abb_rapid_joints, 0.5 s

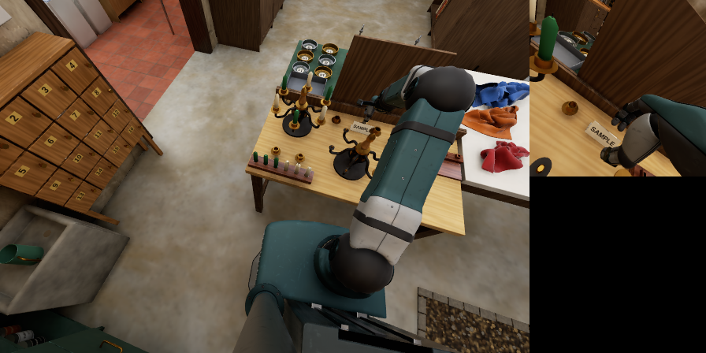R joints 15 53 84 7 1, 714 -156 167, -2 2 -100, 96 -27 -2, 41, tips 15 19 124, 24 74 125, 6 75 125. Torso joints 735. Base. Camera 1 183 886, 43 8 -90, 17 -98 0
MoveAbsJ [14.8,53.3,83.8,7.1,1.5], vmax, fine, tool0;
g_MoveTo 40.5;
Set_thumb [14.9,19.0,124.4];
Set_index [24.1,74.5,125.4];
Set_middle [6.3,74.6,125.0];
Set_torso [735.5];
Set_base [0.0,0.0,0.0];

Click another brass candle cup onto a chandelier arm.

MoveAbsJ [8.0,69.4,61.6,12.2,0.3], vmax, fine, tool0;
g_MoveTo 41.4;
Set_thumb [15.0,18.8,124.4];
Set_index [24.3,74.7,125.3];
Set_middle [6.2,75.2,125.0];
